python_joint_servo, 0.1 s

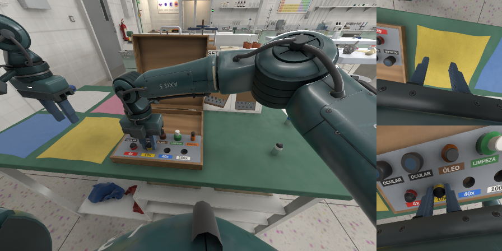R joints 112 -18 -107 70 -62 77 -100, 386 169 851, 0 -1 -100, 2 -100 1, 22. L joints 142 75 -124 105 -74 104 22, 384 408 954, -1 1 -100, 9 100 1, 41. Torso joints 244. Base. Head 6 40. Camera 114 8 1182, 76 8 -64, 10 -100 0
right.servo_j([1.947, -0.310, -1.872, 1.214, -1.076, 1.339, -1.749])
right.gripper.move(0.022)
left.servo_j([2.480, 1.306, -2.167, 1.826, -1.297, 1.808, 0.392])
left.gripper.move(0.041)
torso.move(0.244)
base.move(0.000, 0.000, 0.000)
head.move(0.098, 0.700)

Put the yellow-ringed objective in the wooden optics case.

right.servo_j([1.942, -0.311, -1.875, 1.215, -1.080, 1.334, -1.748])
right.gripper.move(0.017)
